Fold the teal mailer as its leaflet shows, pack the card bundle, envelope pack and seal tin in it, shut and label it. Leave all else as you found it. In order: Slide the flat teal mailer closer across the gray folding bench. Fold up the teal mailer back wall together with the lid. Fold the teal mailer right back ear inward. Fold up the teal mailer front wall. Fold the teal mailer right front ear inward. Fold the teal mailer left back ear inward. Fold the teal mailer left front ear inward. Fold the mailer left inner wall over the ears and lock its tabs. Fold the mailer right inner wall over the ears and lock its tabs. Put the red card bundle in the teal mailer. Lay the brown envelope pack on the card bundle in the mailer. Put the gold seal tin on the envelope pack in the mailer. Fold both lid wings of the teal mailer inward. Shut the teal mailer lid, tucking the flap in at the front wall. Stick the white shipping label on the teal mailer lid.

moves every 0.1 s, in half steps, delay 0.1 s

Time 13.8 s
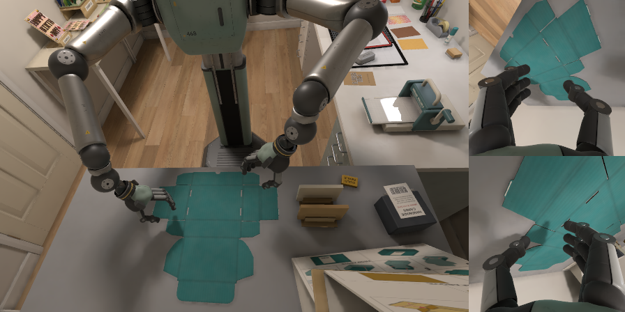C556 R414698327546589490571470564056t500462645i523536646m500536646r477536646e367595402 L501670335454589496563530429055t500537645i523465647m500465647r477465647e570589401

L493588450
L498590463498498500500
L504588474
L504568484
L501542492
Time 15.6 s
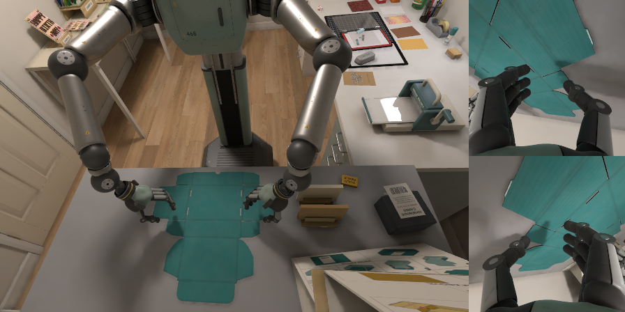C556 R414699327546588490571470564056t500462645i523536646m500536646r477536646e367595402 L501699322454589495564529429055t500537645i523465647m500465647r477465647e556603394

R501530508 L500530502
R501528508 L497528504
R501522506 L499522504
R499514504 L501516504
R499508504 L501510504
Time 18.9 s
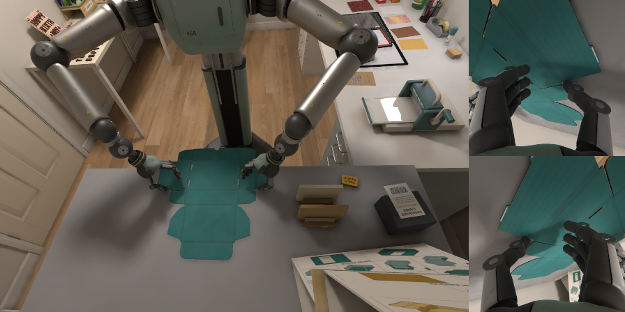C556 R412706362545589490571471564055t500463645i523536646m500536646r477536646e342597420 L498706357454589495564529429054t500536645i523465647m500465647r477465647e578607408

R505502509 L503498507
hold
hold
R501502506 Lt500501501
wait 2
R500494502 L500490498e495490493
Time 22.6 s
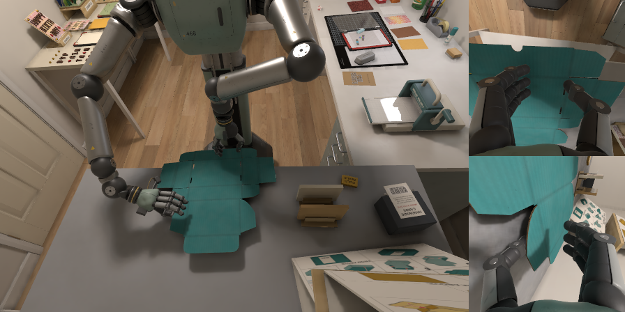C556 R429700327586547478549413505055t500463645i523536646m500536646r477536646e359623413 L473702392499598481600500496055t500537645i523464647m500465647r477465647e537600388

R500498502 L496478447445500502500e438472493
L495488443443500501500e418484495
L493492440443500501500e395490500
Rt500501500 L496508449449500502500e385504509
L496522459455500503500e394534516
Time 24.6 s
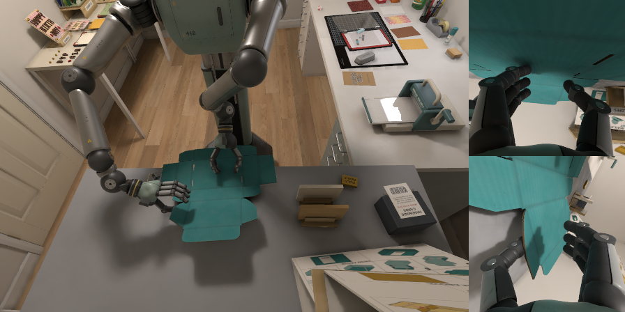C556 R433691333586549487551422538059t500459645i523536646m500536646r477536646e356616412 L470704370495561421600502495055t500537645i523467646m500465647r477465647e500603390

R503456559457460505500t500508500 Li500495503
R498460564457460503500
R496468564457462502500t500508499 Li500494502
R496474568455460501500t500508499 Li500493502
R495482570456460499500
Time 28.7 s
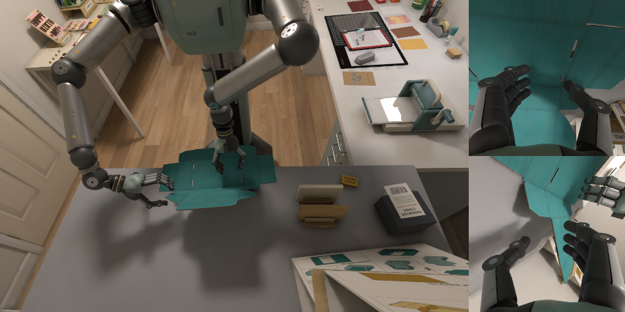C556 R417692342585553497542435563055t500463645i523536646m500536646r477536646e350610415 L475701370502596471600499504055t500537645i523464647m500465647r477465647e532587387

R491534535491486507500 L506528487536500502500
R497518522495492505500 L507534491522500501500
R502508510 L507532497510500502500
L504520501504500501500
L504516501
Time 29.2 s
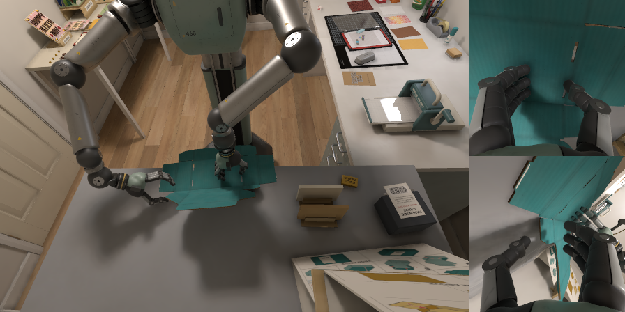C556 R414701349582557502538442572055t500463645i523536646m500536646r477536646e350610416 L475708367500600500600500503055t500538645i523465646m500465646r477465646e533592387

hold
Lt500499500
hold
hold
hold
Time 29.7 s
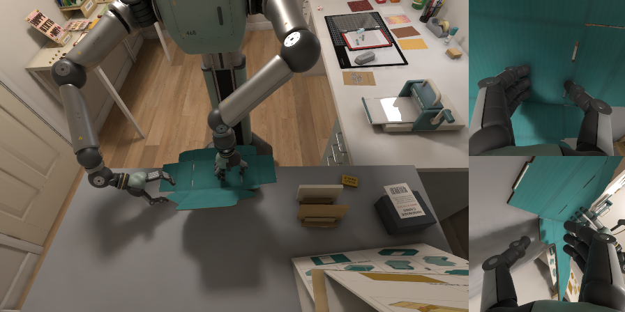C556 R414701350582557502538442572055t500463645i523536646m500536646r477536646e350611415 L475708367500600500600500503055t500538645i523465646m500465646r477465646e533593387

Lm500498501r500498502
R502498500 Lt500498501
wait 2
R510498500 L504518501r500498501
R522496501 L504520501
R535492509 L504522501
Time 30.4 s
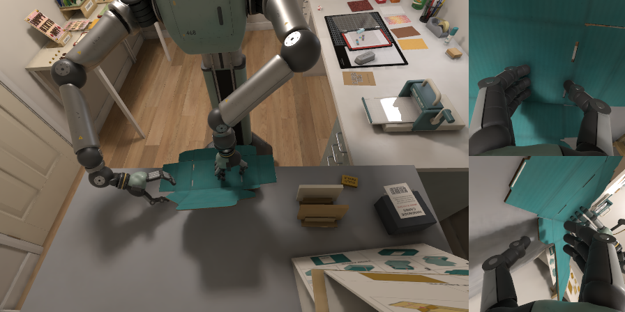C556 R415701350582557502538442572055t500463645i523536646m500536646r477536646e350611415 L475708367500600500600500503055t500538645i523465646m500465647r477465646e533593387

R545488521 L504524501r500497501
R543482537 Lt500498500m500497500
R537478550 Lm500497501
R536478556
R542480553t500501501
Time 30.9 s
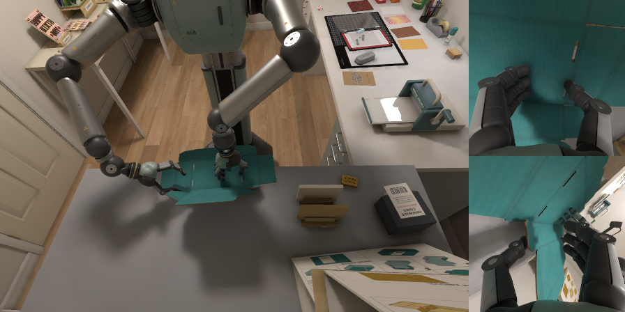C556 R425697359582558502539442572056t500462644i523536646m500536646r477536646e346609419 L475708367500600500600500503055t500538645i523465646m500465646r477465646e533593387

R555482537e493492505 Lt500497500
R564490516e512498488 Lm500496501
R569502497t500503500 Lr500496502
R568514482
R551520473 L504524501
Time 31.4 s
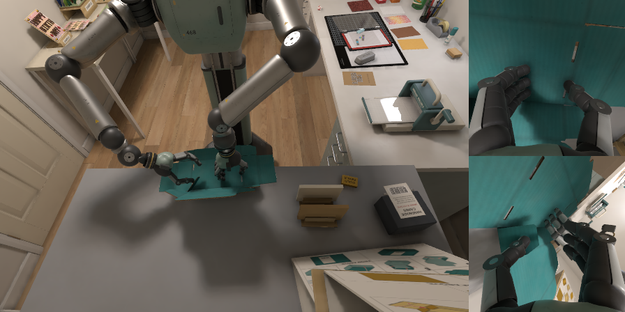C556 R441694365582557502538442572056t500462645i523536646m500536646r477536646e345608419 L475708367500600500600500503055t500538645i523465646m500465646r477465646e533593387

R534522475 Lt500497501
R519514483 Lr500496502
Li500500501
R499492496 Lm500496501
R496476497
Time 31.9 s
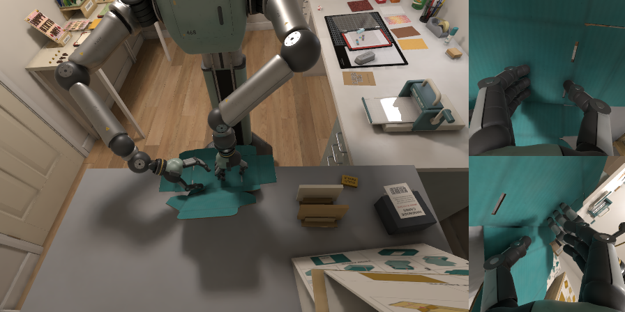C556 R448698360582557502538442572054t500464645i523536646m500536646r477536646e353612414 L475708367500600499600500503055t500537645i523464647m500465646r477465646e533593387

R493454505t500499500
R489436517
R489432535495498503500 Li500500499
R488440549491494507500e459452530
R488458555482486513500
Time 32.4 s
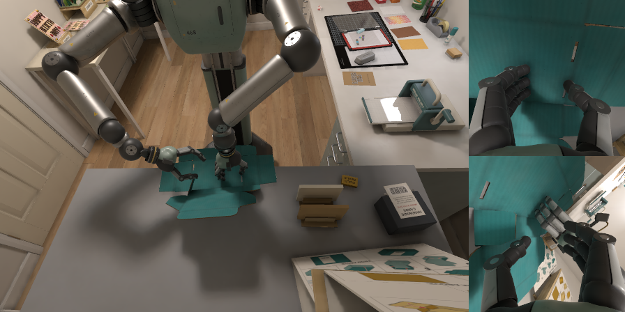C556 R445683366581559501539445574054t500464645i523536646m500536646r477536646e345605418 L475708367500600500600500503055t500537645i523465647m500464647r477465647e533593387

R488480553474480522500 Lt500497500
R488494549467478529500 Li500500501m500497501r500495502
R489502547463476531500
R488504549461474532500
R488504549461474532500
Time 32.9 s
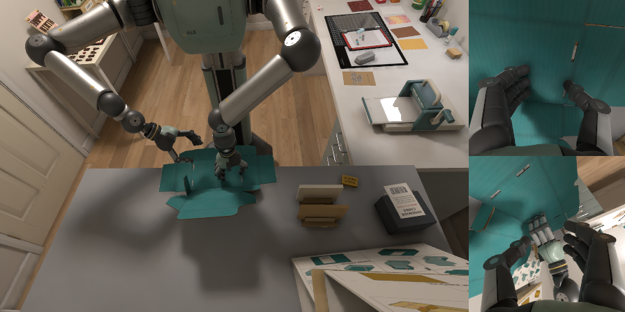C556 R441680380565576496532478592055t500463645i523536646m500536646r477536646e339593424 L475708367500600499600501503055t500537645i523464647m500464647r477465647e533593387

R486506549461474532500e500472502 Lr500495501
R488506549461474532500e505476497
R494510550459476530500e505490495
R500518551456476526500e502510498
R506528552453474519500e498534502
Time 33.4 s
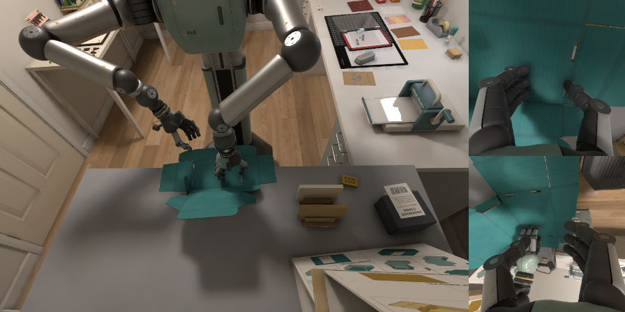C556 R437682393544586476508523597055t500463645i523536646m500536646r477536646e338587425 L476708367499600500600501503055t500537645i523464647m500464647r477464647e533593387

R512536552453474513500
R514534543460480508500 Lt500498500i500500499
R511536532469484505500
R510540526473486504500 Lm500498500
R507560519479490503500
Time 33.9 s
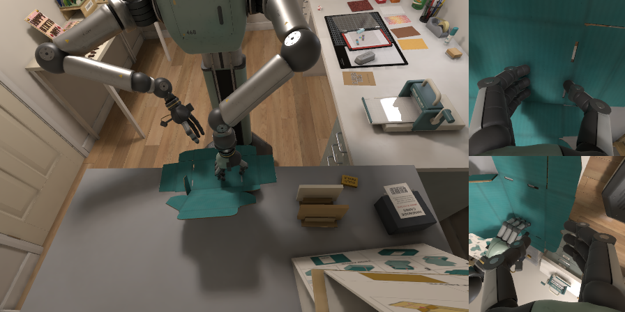C556 R440691405543578455486556582055t500463645i523536646m500536646r477536646e335603429 L475708367499600500600501503055t500537645i523465646m500464647r477465646e533593387

R502580510483494503500 Li500500501m500498501
R500584500e509582534
R501574492496498499500e507566533
R501548482e506534515 Lr500495502
R502526474
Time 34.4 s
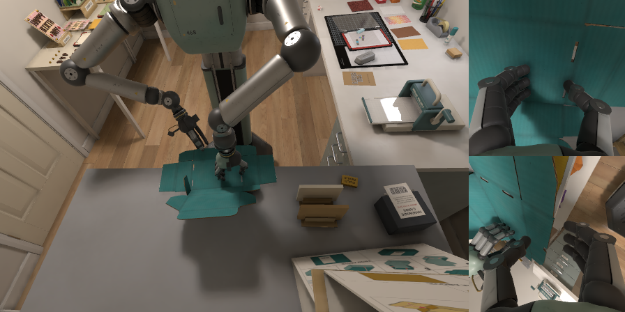C556 R441711406544574449481563576055t500463645i523536646m500536646r477536646e336625439 L475708367499600500600501503055t500537645i523464647m500464646r477465646e533593387

R502508464
R503500456 Lm500498501
R502496460
R502498472
Lt500497501
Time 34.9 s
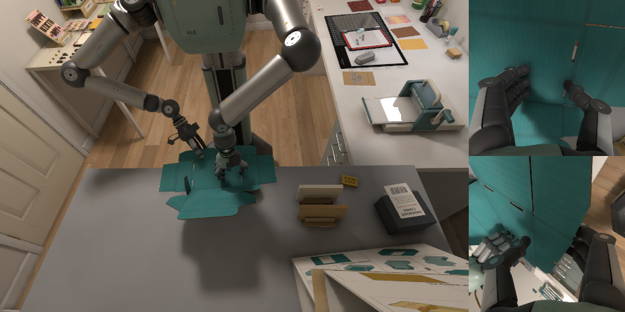C556 R441712396544574449482563575055t500463645i523536646m500536646r477536646e338624436 L475708367499600500600501503055t500537645i523465647m500464647r477465646e533593387

R501500496
hold
Lm500499501
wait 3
R502502498 Lr500494502
hold
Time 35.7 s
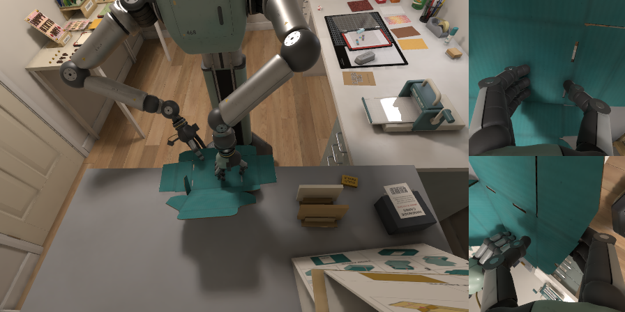C556 R441712396544574449482563575055t500463645i523536646m500536646r477536646e338624435 L475708367500600500600500503055t500537645i523465647m500464647r477465647e533593387

hold
Li500500499
Lm500499500
R500496498 Lr500494501
R503488496502502502500
R503476496503506505500 Li500500501
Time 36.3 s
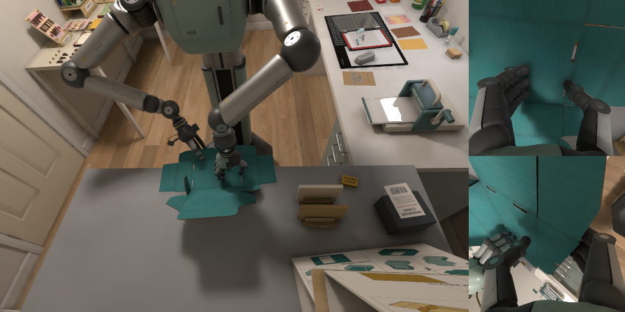C556 R441712396544574449482563575055t500463645i523536646m500536646r477536646e338624435 L475708367500600499600500503055t500537645i523465646m500464647r477465647e533593387

R505462495507514509500 Lt500498500
R505458493510518514500e519472452
R505460491510518514500e541460429
R504464488510518514500i500498500e553456417
R504466484510518514500m500499500r500497500e575454408 Lr500493502
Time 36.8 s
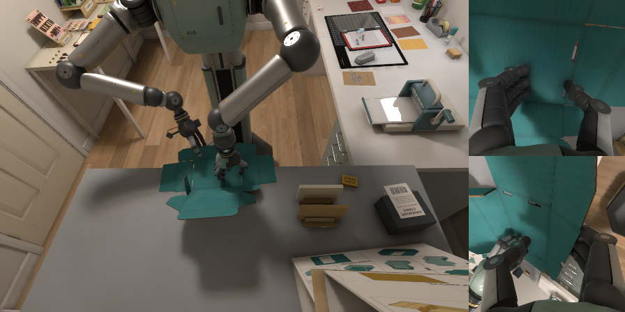C556 R442703394530581450486556582056t500463645i523537646m500537647r477538647e342618426 L475708367500600500600500503055t500537645i523465647m500464646r477465646e533593387

R502468474510520516500i500497500r500496500e594456405
R501468466511522518500i500496500m500496500r500495500e603460413
R500472458513522518500i500494500e596456430
R502482450512520516500i500494499m500495499e585446446 Lt500498500
R503492444510516514500i500493499m500494499r500495499e567450462 Lm500500501
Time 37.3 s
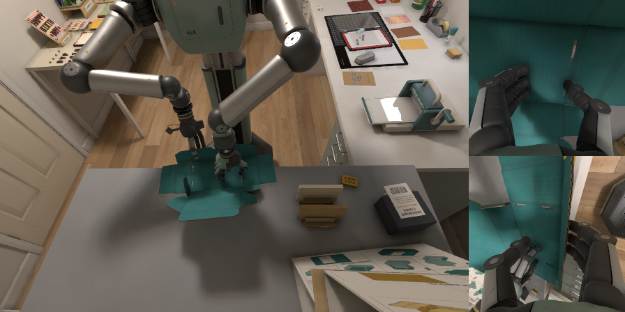C556 R441696387510589455494546589057t500463645i523539647m500538647r477538647e364608405 L475708367499600499600501504055t500537645i523464647m500464647r477465647e533593387

R503504444507510509500i500493499r500495499
R501512452503506505500r500495499 Li500501500
R499512465i500494499m500495500
R499510478 Lt500499501
Rr500496500 Li500502500m500501501
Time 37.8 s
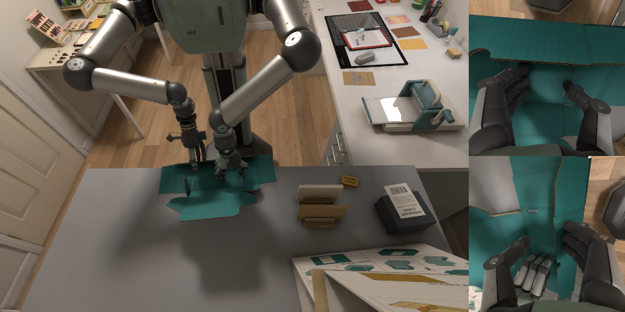C556 R441697376502591458497542591054t500463645i523535646m500535646r477535646e373602400 L475708367499600499600501504055t500536645i523463647m500463647r477464647e533593387

Ri500497500 Lt500500501
hold
Ri500499500 Lm500502500
R500498500
R497490508498498500500i500501500m500498499r500498500
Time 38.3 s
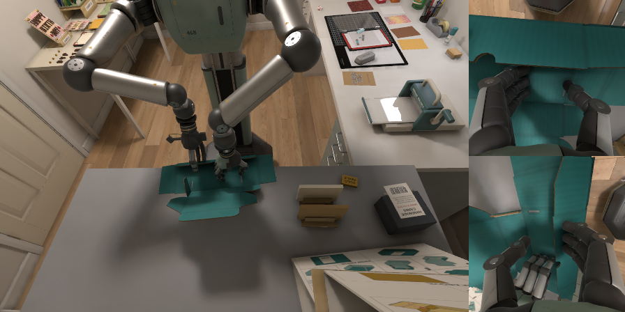C556 R441698376502591458497542591053t500463645i523533646m500534647r477534646e373602400 L475708367499600499600501504055t500536645i523464647m500464647r477464647e533593387

R493482521 Lt500501501m500502500r500494501
R490474541500498500500r500499501e500472500
R486468550500498500500i500501500m500499500e496464497
R478462549i500502501m500501501r500500501 Lm500502500
R470462540505506495500r500501500
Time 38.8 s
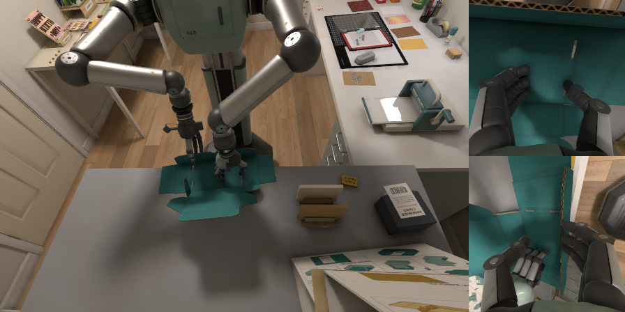C556 R438691385503590458495543590052t500463645i523534646m500533646r477534647e371597400 L475708367500600499600500504055t500537645i523465647m500464647r477465647e533593387

R468466523512516486500i500501500m500502500
R472476514519524479500r500502499 Lm500503500
R478486509525530471500
R485494508526534465500m500501500 Lr500493501
R487498508526536464500 Lt500501500
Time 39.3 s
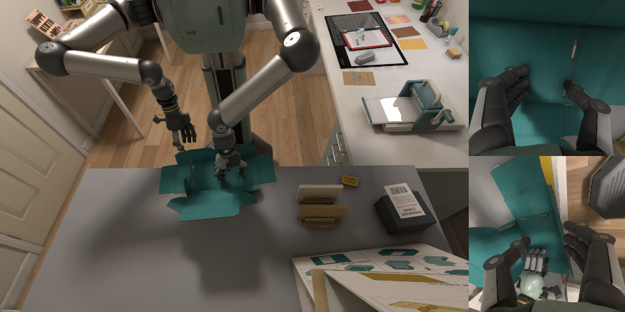C556 R431684391513595470521527594054t500463645i523535646m500535646r477535647e354593409 L475708367500600499600500504055t500537645i523465647m500464647r477465646e533593387

R488498510528536464500
R488498510528534464500
R488498510528534464500 Lt500501501
R488500510528536464500
R489500508526536465500
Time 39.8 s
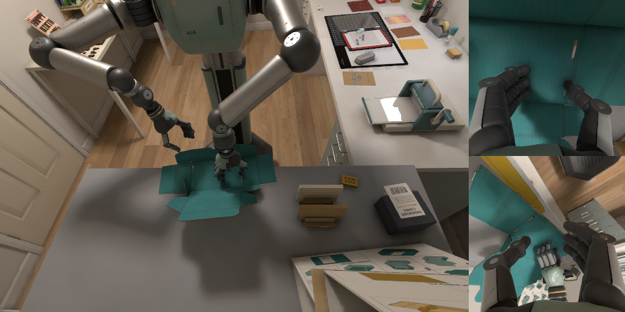C556 R428683394538591486555490583054t500463645i523535646m500535646r477536646e335598429 L475708367499600499600501504055t500537645i523465646m500464646r477465646e533593387

R488500510528536466500 Lr500492502
R488498510528536464500
R488500510528536464500
R488500512528536464500
R490500513526536465500 Li500499500r500491502
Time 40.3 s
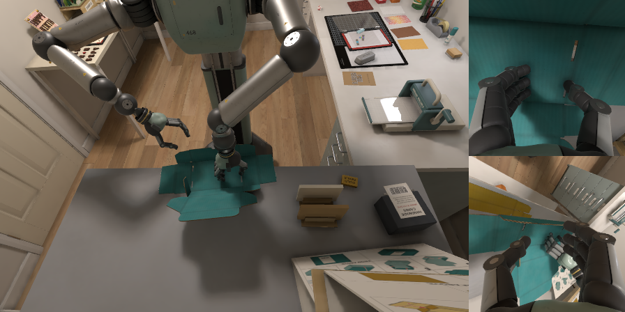C556 R425683397563577491569450552054t500463645i523535646m500535646r477536646e325602447 L475708367500600499600500504055t500537645i523465646m500465646r477465646e533593387

R490504513526534465500 Lm500502501
R490510511523532467500
R493524509520528473500
R497544508515518482500
R499552506508510489500e505518491
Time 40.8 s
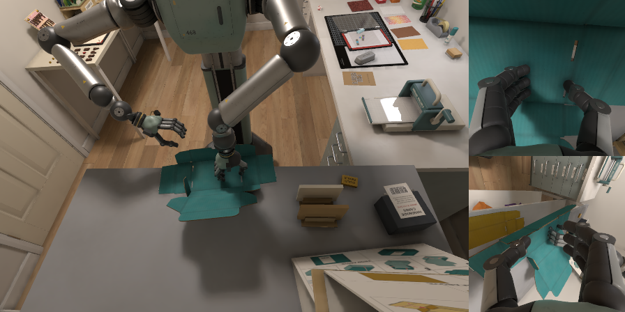C556 R422686400579559485561423518054t500463645i523535646m500535646r477536646e321604460 L475708367499600499600501504055t500537645i523465646m500464647r477465647e533593387

R499546504 Lt500501501
R502532502500502500500 Lr500490501
R502514500
R502504500
hold
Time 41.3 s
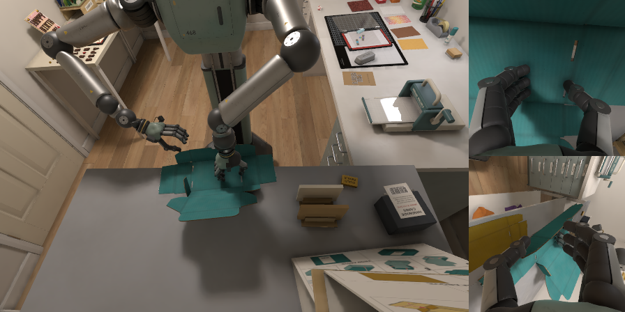C556 R422695401580557483559421515054t500463645i523535646m500535646r477536646e322608459 L475708367499600499600501504055t500537645i523465646m500464647r477464647e533593387

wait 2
L505522505m500502500
L505520505
L505514505
R504500503500502500500 L505510505500504500500
R509500509500506500500 L504506503500508500500t500502501m500503500r500492501
R512498516500510500500 L502504500502512500500m500502500
R515498519500514500500 L501504496502514500500m500499500r500495501
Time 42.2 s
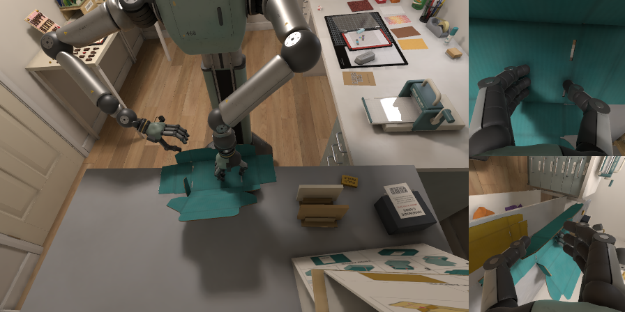C556 R423695402580557481560421513054t500463645i523535646m500535646r477536646e322608460 L475708367500600500600500501053t500537645i523465646m500466647r477461647e533592387

R517500521500514500500 L499504494500514500500
R516500517500512500500 L499504496500512500500t500501500r500498500
R510500512500508500500 L501506496500510500500r500499500
L500506498r500499500
Lt500500499r500500501
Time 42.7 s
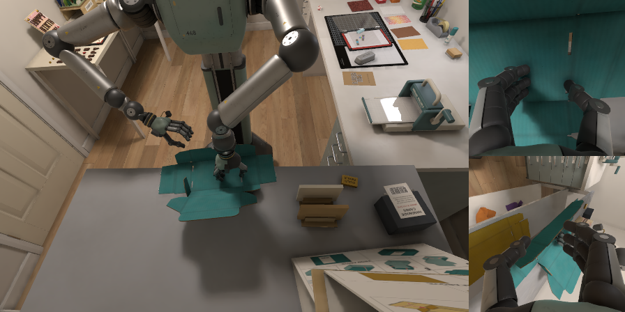C556 R426695406577557473561421506054t500463645i523535646m500535646r477536646e321608463 L475708365500600500600500490056t500538646i523465646m500465647r477461647e531592387

hold
Lt500499499r500499500
Lt500495499i500502500m500502500r500501500
Lt500494500i500503500r500502500
R502498502 Lt500494500
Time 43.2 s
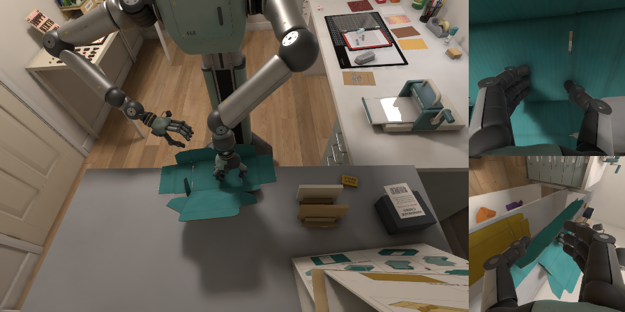C556 R426695405577557473561421507054t500463645i523535646m500535646r477536646e321608463 L475708365499600500599501490055t500538645i523465646m500465647r477462647e532592387

R504498503 Lr500503500
Lt500498500i500500499m500501500
Li500499500
Lt500501500m500500499
hold
R500500498500498500500 L504506503i500499500m500499500r500502500
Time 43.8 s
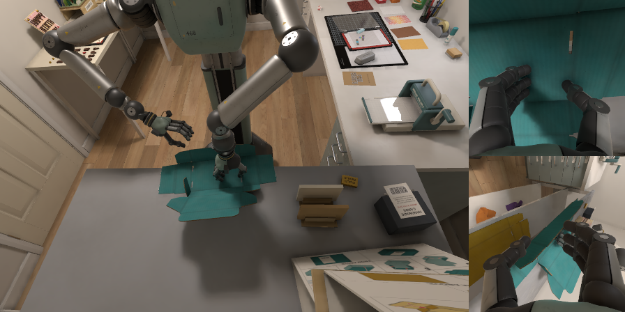C556 R426695406578557473561421507054t500463645i523535646m500535646r477536646e321608463 L475708365499600500599501490051t500535645i523466646m500466646r477463646e532592387

R495504491500494500500 L504510503t500501500
R491508478500490500500 L504514503i500499500
R489510464500486500500 L506518503
R493506450500484500500 L506522501
R499500439500488502500
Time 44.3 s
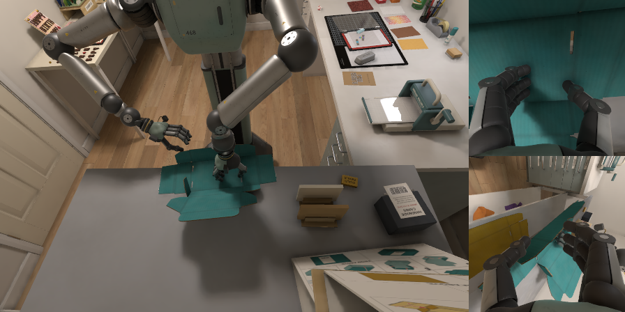C556 R424697400580557480559420512054t500463645i523535646m500535646r477536646e323609459 L474708365499600500599501490052t500536644i523466646m500466646r477463646e531592387

R512492437500494502500 L506524501t500501501
R526488439
R538484447e522506451
R553484460e524506451
R562490481e523512459
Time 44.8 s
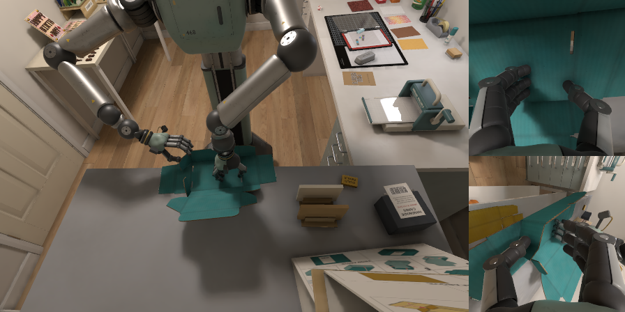C556 R430694385580557483559421514055t500463645i523535646m500535646r477536646e328612446 L474708365500600500599500490052t500536644i523466646m500466646r477464646e531592387

R566496502 Le492512499
R562502518
R552510530
R540514532
R524512528
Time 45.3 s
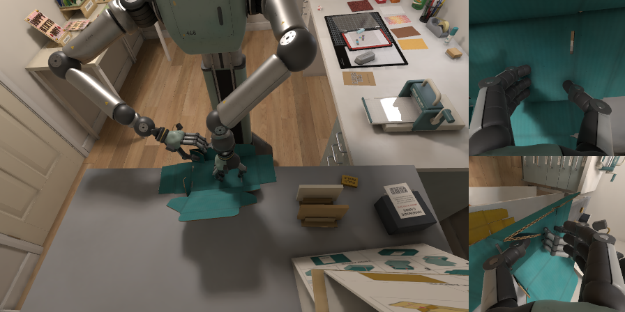C556 R446695388580557483559421515055t500462645i523535646m500535646r477536646e333616439 L474708365500600500599500490052t500536644i523466646m500466646r477464646e531592387

R512506516
R505504507
hold
hold
hold
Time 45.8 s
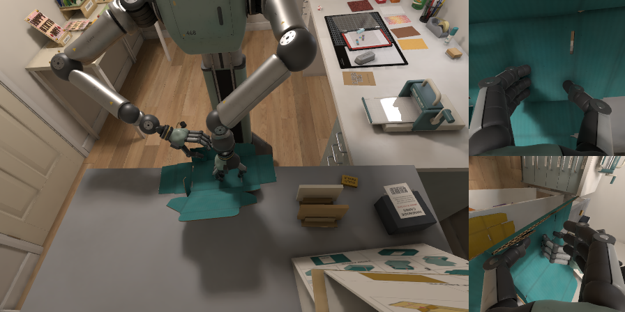C556 R448696391580557483559421515055t500463645i523535646m500535646r477536646e333618439 L474708365500600500599500490052t500536644i523466646m500466646r477464646e531592387

R501486496t500496499i500504500m500504500r500503500
R497468493t500492499i500507500m500507500r500507500
R490446486500498502500t500487499i500510500m500510500r500510500
R486436484497494504500t500483499i500512500m500512500r500512500
R487444482490484511500t500486500i500512500m500512500r500512500
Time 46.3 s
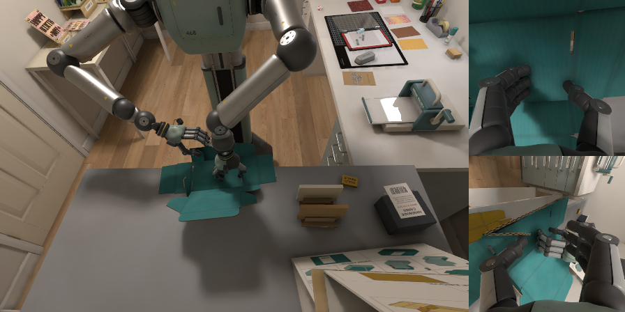C556 R446688389580558484560422516069t500455644i523542647m500542646r477542646e332615440 L474708365500600500599500490052t500536644i523466646m500466646r477464646e531592387

R488464486483470518500t500488500i500513500m500512500r500512500
R493484491476460523500t500492501i500510500m500510500r500510500e516464460
R497502495474454526500i500507500m500507500
R498506498471450530500
R500506500471450530500
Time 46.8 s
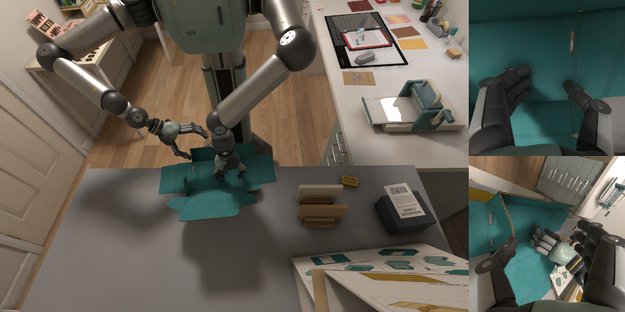C556 R442682387571571496562441551099t500441645i523557647m500557647r477557647e333605433 L474708365500600500599500490052t500536644i523466646m500466646r477464646e531592387

R500506500471450530500
R498508500469450532500
R498508500471452530500
R500506502471450530500e544464452
R500508502469450530500
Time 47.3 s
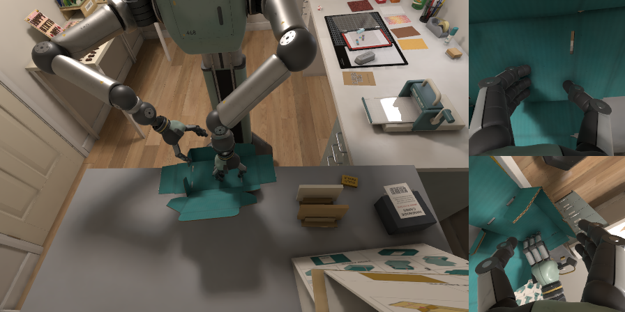C556 R441685387548587502539476589100t500440645i523558647m500558647r477557647e343598420 L474708365500600500599500490052t500536644i523466646m500466646r477464646e530592387

R500508502471450530500
R502516502475456529500
R504526503482462528500
R510542502492472525500
R515554496501482520500e570510454
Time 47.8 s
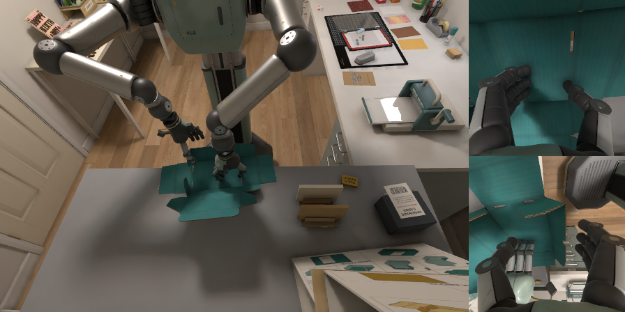C556 R440690388524597497501503600100t500440645i523558647m500558647r477557647e356591409 L474708365500600500599500490052t500536644i523466646m500466646r477464646e530592387

R518556489509492518500
R519548479516496517500
R517534468522498514500
R512522461527500510500
R507518465525500506500
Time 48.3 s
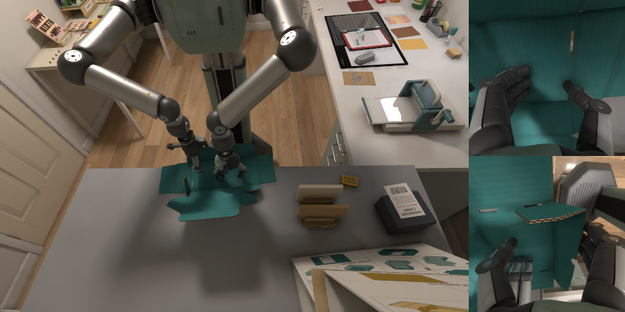C556 R444702383509599512494488599100t500440645i523558647m500558647r477558646e375595398 L474708365500600500599500490052t500536644i523466646m500466646r477464646e530592387

R504516476518500501500 L508522503
R502514488510500500500 L508516503500496498500
R501512496504500501500 L510506503500492500500
R500510500m500499500 L515488506499486504500
Ri500498500 L525468510499486508500
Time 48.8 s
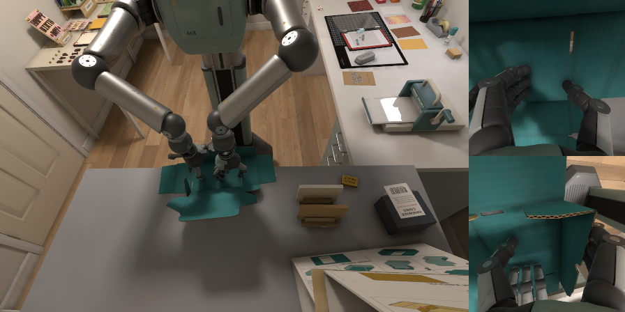C556 R445705378508597524494477597099t500442645i523559646m500559646r477558646e385598396 L475708365499600500600501493053t500535645i523465646m500465646r477463646e531592387

L537454510495496519500i500499500
Rt500496499 L549454512491508531500t500501500
L557462513490520539500e649486555
Rt500495499 L563468512489530545500e651494574
Rt500495500 L564470508487532547500
